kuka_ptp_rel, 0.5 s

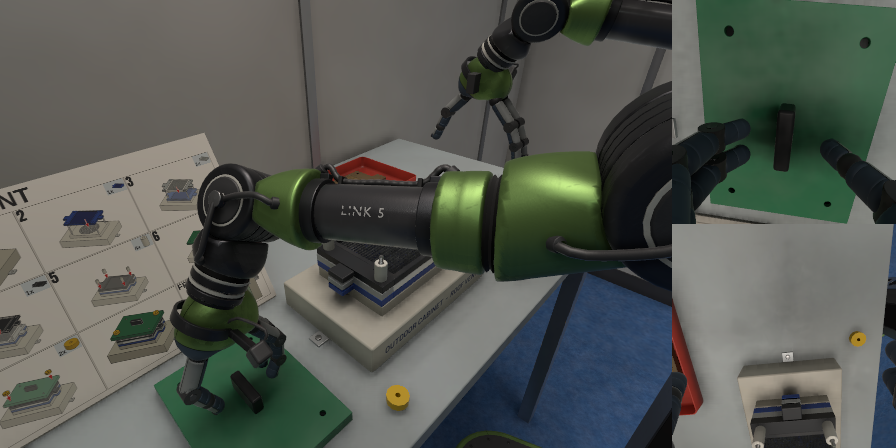R joints -2 -34 133 -16 -63 -154, 313 -240 199, 0 0 -100, -94 35 0, 126, tips 0 -85 139, 12 84 140, -12 84 140. L joints 1 2 81 -34 -72 -103, 481 273 51, -3 -8 -100, 35 93 -9, 56, tips 0 38 146, 12 -35 147, -12 -34 147. Torso joints 845. Base. Camera 223 491 467, 40 -75 -53, -89 -45 -4

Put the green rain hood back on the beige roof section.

L: PTP_REL {A1 0.08, A2 0.39, A3 -2.06, A4 -0.33, A5 1.41, A6 0.94}
L: GRIP(31.7)
L: SET_thumb({thumb_x 0.0, thumb_y -10.6, thumb_z -1.9})
L: SET_index({index_x 0.0, index_y 7.4, index_z -0.9})
L: SET_middle({middle_x 0.0, middle_y 7.1, middle_z -0.9})
